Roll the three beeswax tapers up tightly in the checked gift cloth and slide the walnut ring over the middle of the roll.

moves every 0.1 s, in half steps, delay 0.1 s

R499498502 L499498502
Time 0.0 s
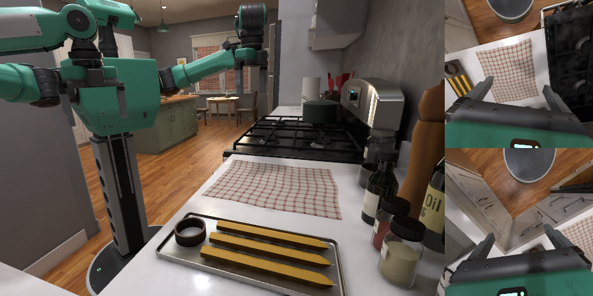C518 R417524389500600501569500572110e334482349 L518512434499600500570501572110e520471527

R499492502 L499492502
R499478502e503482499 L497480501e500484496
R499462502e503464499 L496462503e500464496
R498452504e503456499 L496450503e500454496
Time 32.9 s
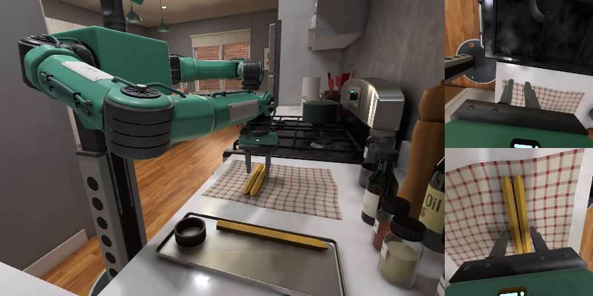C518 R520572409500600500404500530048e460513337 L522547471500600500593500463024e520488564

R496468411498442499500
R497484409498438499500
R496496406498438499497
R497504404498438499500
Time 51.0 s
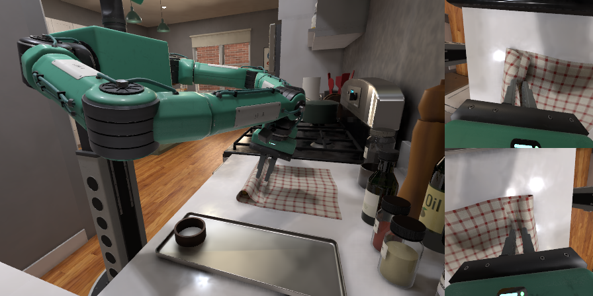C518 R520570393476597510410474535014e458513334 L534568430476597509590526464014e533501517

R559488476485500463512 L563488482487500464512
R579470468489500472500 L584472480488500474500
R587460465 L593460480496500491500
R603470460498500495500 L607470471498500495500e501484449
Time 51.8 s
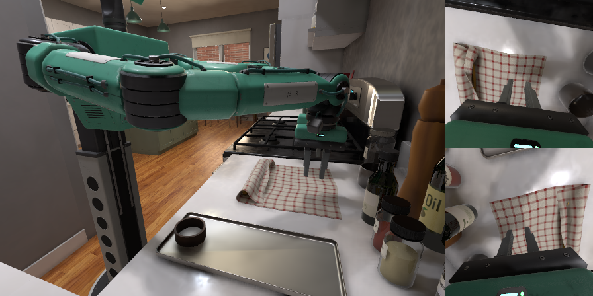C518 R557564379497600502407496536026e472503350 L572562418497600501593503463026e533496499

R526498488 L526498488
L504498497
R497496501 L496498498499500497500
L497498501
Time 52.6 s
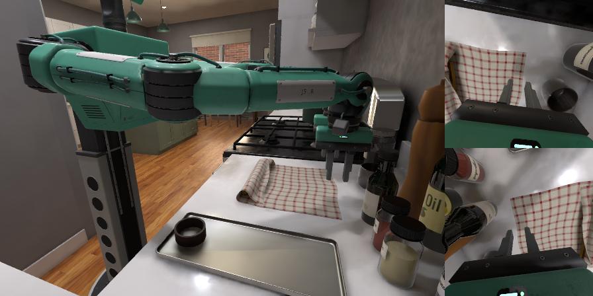C518 R564564376500600500407500536026e473503353 L579563415500600500593500463026e532496497

R490564502e502528514 L488564505
R493554501 L492552503
R495538502 L495538502
R495528502 L495528502
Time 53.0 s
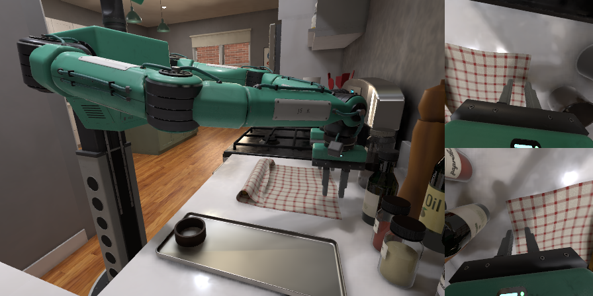C518 R563576376500600500407500536026e472508354 L577575416500600500593500463026e531503497

R497512501 L497512501
hold
hold
L497498501
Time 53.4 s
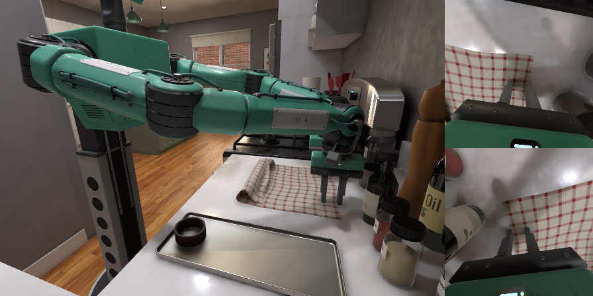C518 R563581377500600500407500536026e472511355 L577579416500600500593500463026e531505496

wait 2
R496498500
R496502500 L497502501
R497504501 L497504501
R497506501 L497504501
R495506502 L495506502
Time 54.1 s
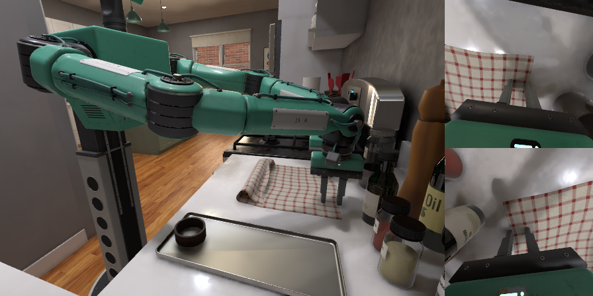C518 R562581377500600500407500536026e472511355 L577580416500600500593500463026e531505496

R490506502 L492506503
R487506504500500500493 L487506504500500500493
R487506504 L486506506
R486506506 L486506506502500501493
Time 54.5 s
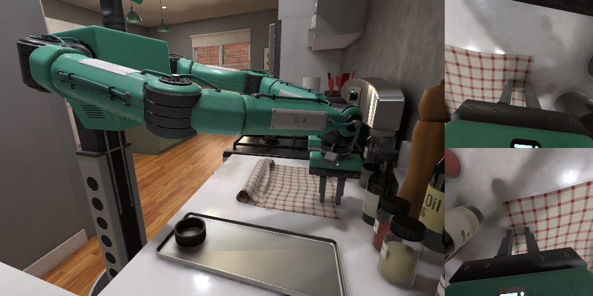C518 R561581377500600500407500536026e472511354 L576580416500600499593500463020e531506497

R487506504500500500493 L487506507
R489506504 L489504504500500500495
R493506501500500500496
L496506503501500503497
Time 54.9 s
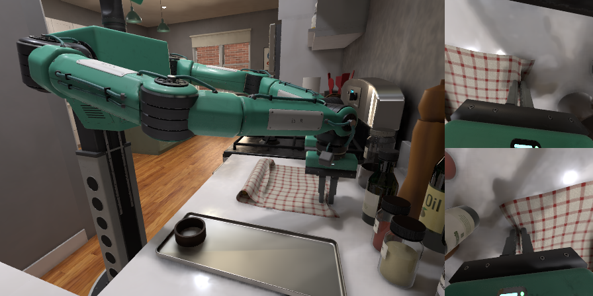C518 R559581378500600500407500536006e471512352 L574580417500600499593499463006e531506499

R496504500502500501497
L496504503
R497506501
L497504501500500500497
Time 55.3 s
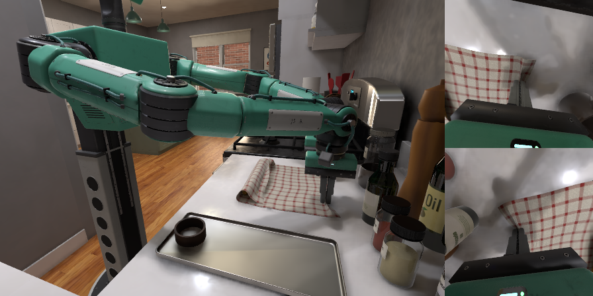C518 R559581378500600501407500536002e470512352 L574580417499600500593500463002e531506499

L497504501500500500504
hold
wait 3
R484480505 L486480506
R470452512 L471452512
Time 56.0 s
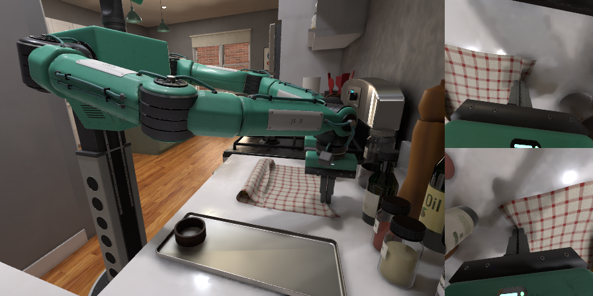C518 R559581378500600500407500536002e471512352 L573579417499600500593500463002e531506499

R453422517 L455424518
R436410524 L438412525
R425406529e475464452 L427410530e508456551
R419410533e475462456 L421412532e506454550
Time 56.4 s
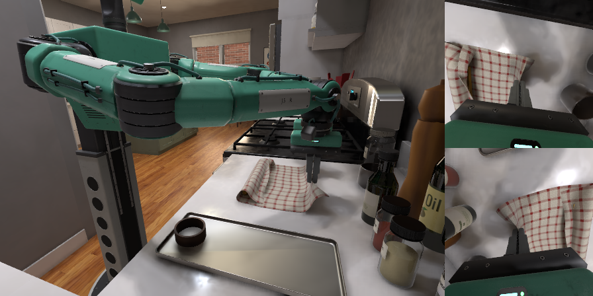C518 R549565382501600500407501536002e465507342 L563564422500600499593500463002e533500509

R413414535 L413416535
R405420537 L407422538
R397430540 L400432539
R392444542 L394444541500500500500e497474541
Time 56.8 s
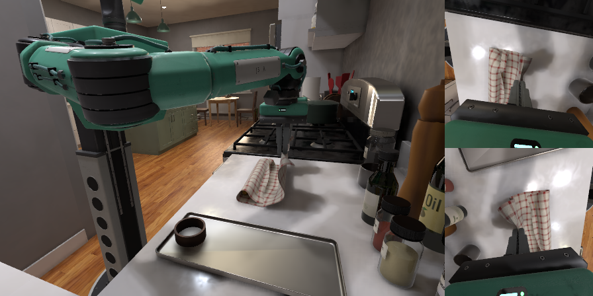C518 R530548389501600500407501536002e459500331 L545547429500600499593500463002e534491521

R394462541497500496500e475488474 L397464540498500495500e499480538
R400482539496500491500e476490477 L401482540497500492500e495490536
R408502536496500491500 L410500536496500489500e496500530
R416516534496500491500 L417514532496500489500e497506519
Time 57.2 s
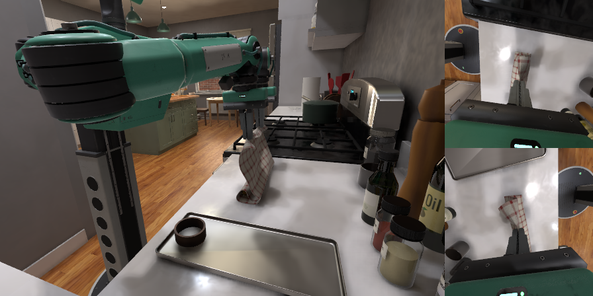C518 R506541399507600498407507536002e451498324 L522541438507600497593493463002e532486532

R422532530496500491500 L422532530496500489500
R427548528496500491500 L427546528496500491500
R433566527497500492500 L433564527497500492500
R444578523497500492500 L442576522497500492500
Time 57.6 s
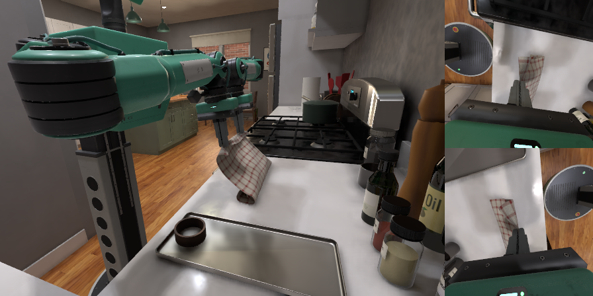C518 R493549404513599495408514536002e449501322 L508548444513599494592486464002e532489534

R458586517498500495500 L456582516
R472584511497500496500 L472582511497500496500
R486580506498500495500 L486578506497500496500e493544496
R494570504498500495512 L494568504498500495512e496532496
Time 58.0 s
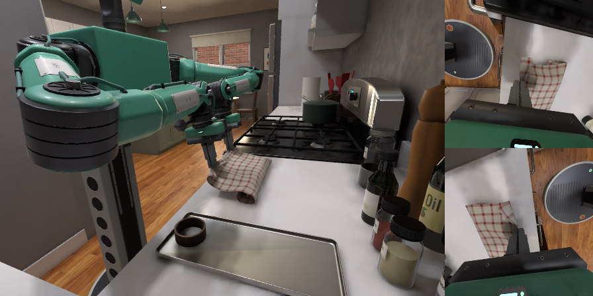C518 R485567407517598493408518536002e446512323 L500566447517598493591482464002e531500534

R496540500 L497540501e497520496
hold
hold
R499498502
hold
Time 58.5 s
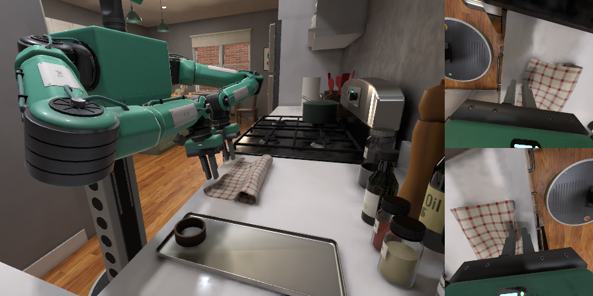C518 R484575407519598493409520536014e445517323 L500573447519598492591480464014e530505533

hold
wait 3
R481498506506500514503 L480498508506500514503
R470494512511500528516 L469494513511500528516
R488468505511500523500 L486468502510500525500
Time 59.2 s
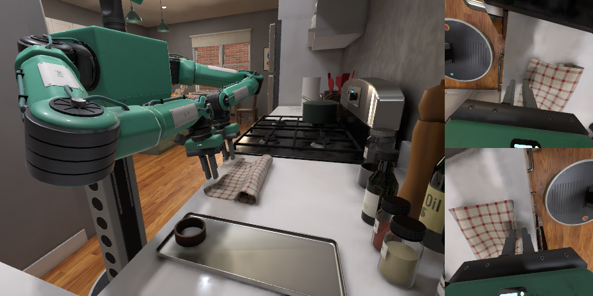C518 R483575408515599494408516536017e444517324 L499573447515599494592484464017e530505533

R520442496506500514524 L516444486506500514524
R557438484503500508500 L548438462503500508500
R586448476502500505513 L573450445502500505513
R601466473503500504500 L584466439503500504500
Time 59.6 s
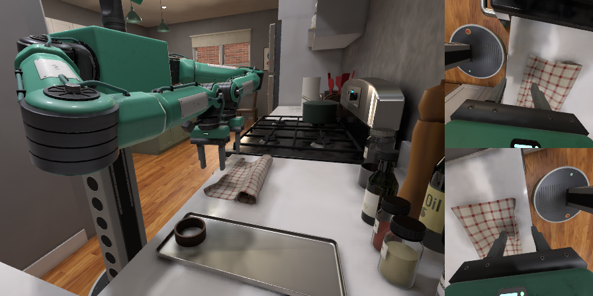C518 R487565407502600499407502536054e447513324 L501564444502600499593498463054e531500532

R604480472501500503506e530476520 L590482442502500501506
R598492473e531480522 L587494447500500500500
R588498477 L581498456
R556500486 L552500472
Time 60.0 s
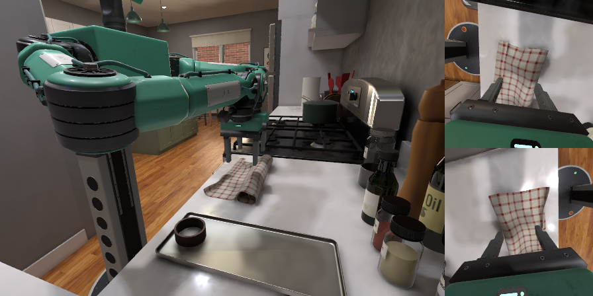C518 R509561401499600500407499536070e453507327 L521560432499600500593501463070e533497524

R523498494 L522498488
hold
L497498501
hold
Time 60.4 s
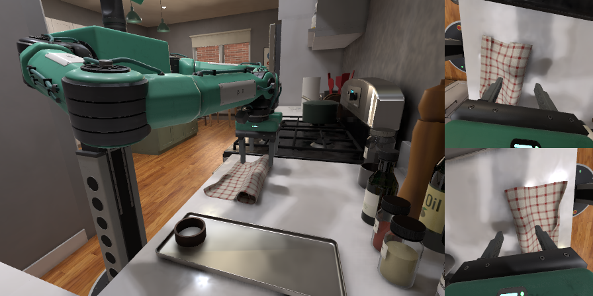C518 R517561399499600500407499536070e456507330 L528560428499600500593500463070e533497521

hold
R500500500
hold
R495514506501500498494 L492514498500500500494e500504496
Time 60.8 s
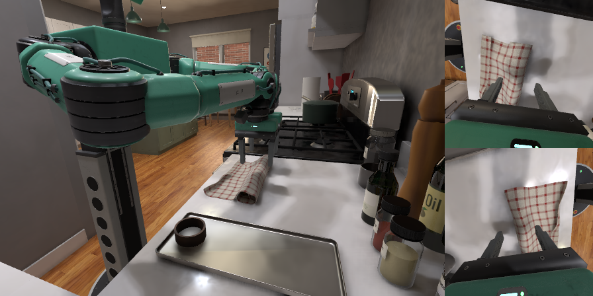C518 R517561399499600500407499537070e455507330 L528560428500600500593500463070e533497521

R487542516 L480542495e499518488
R487560518500500500494 L478558495500500500494e497530487
R492556512500500500494 L486556497
R498540504500500500494 L496540500500500500494
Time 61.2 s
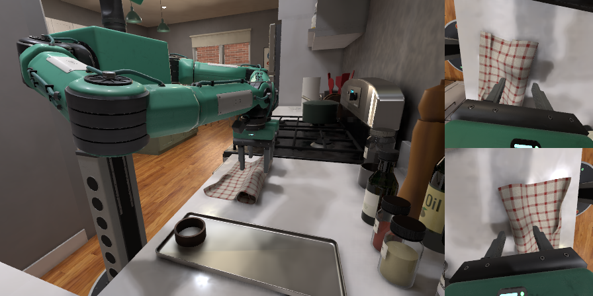C518 R515569401500600500407500536060e455511331 L525568427499600500593500463059e533500520

R497526501500500500494 L497526501
R497514501500500500494 L497512501500500500494
R497504501500500500494
R497498501500500500494 L497500501500500500494
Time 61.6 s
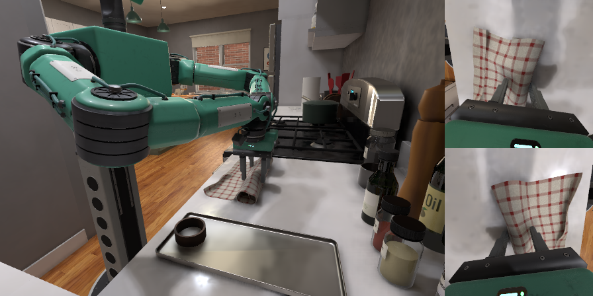C518 R515576402500600500407499537048e455514331 L525574427499600500593501463047e533504519

R497498501500500500494
R498498499500500500494 L497498501500500500494
R498498499500500500494
R498498499498500499494 L497500501501500498494
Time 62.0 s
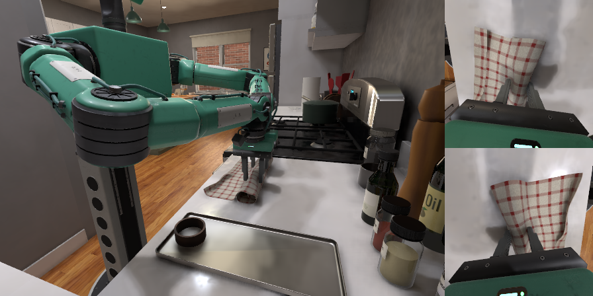C518 R515576402499600500407499536036e455514332 L525574427499600500593501463035e533504519

R499500502498500499494
R499500502500500500494 L497502501500500500494
hold
R498502499501500498494 L499504502500502500494
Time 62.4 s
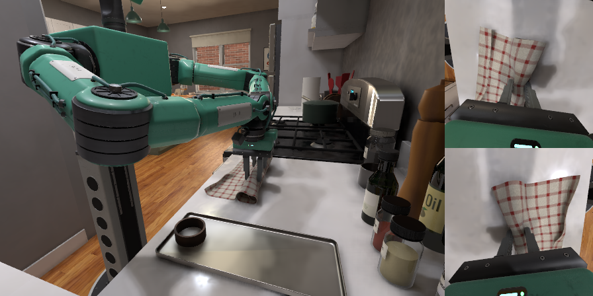C518 R515575402499600500407499536026e455514332 L525574427500600500593500464025e533503519

hold
L499504502500500500494
hold
R501502498500500500494
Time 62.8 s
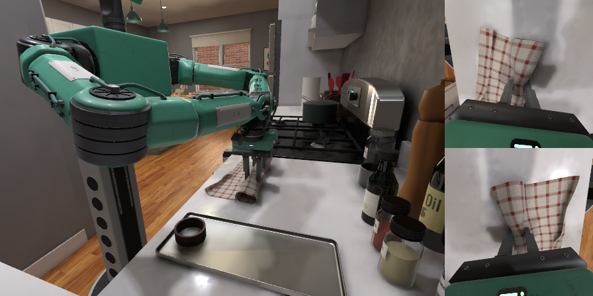C518 R515575402500600500407500536025e455514331 L525574427500600500593500464024e533503519

hold
hold
R500492500 L499492502
R500478500 L499480502
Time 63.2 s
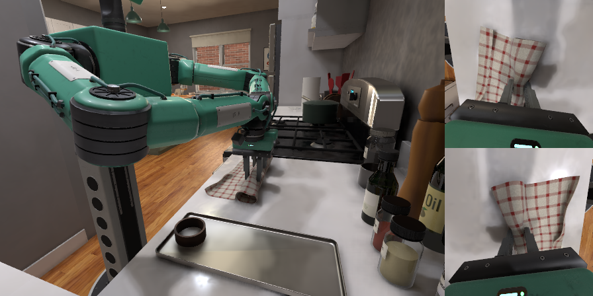C518 R515575402500600501407500536025e455514331 L525574427500600499593500464024e533504519

R501460498 L499462502
R502444496 L500446500
R510428494 L506428496
R521418490e516454504 L517420493e506456492
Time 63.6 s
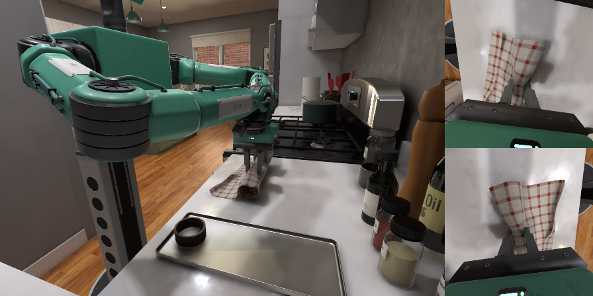C518 R516568402500600501407500536024e455511331 L525567427500600499593500464024e533500520

R538420483 L537420485
R555424476 L554424478
R569436470 L567436473
R574448468 L573450472
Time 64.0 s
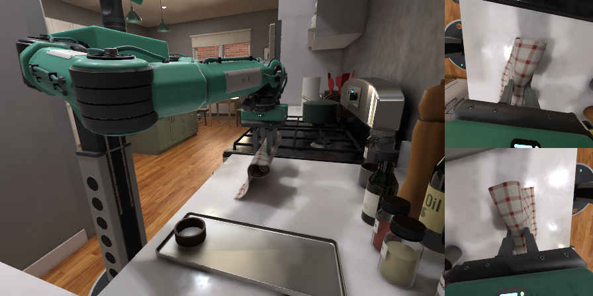C518 R523552399500600501407499536024e459502332 L533551424500600500593500464024e534492517

R574468468 L574468472
R568482472 L569482474
R544492480 L544492484e499494470
R518496491 L517494493e500490482
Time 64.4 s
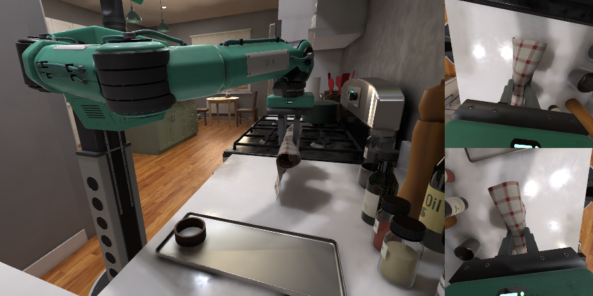C518 R539545393499600501407499536024e464497338 L549544417499600500593501464024e534489510

R502496496e504494504 Le500496491
L496496503
hold
R498500499498502499504
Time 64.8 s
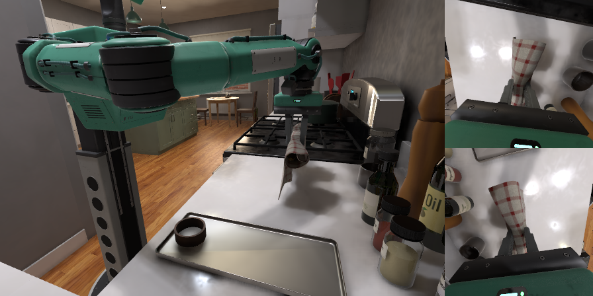C518 R542545391500600501407500536024e465496339 L551543416500600499593500464024e534487509

hold
hold
hold
R487524503 L486522506
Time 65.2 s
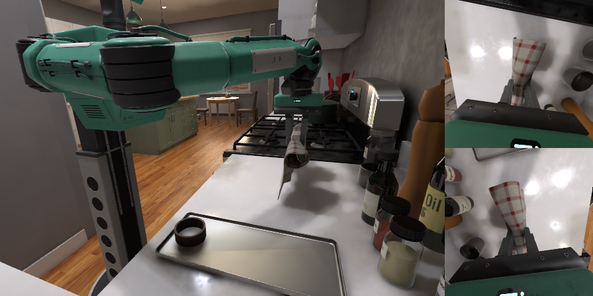C518 R542545392500600500407500536024e465496339 L552544416500600499593500464024e534488509

R476548508 L474548512
R456560516 L454560520
R440558521500502500500 L436558524
R428558527 L425558529
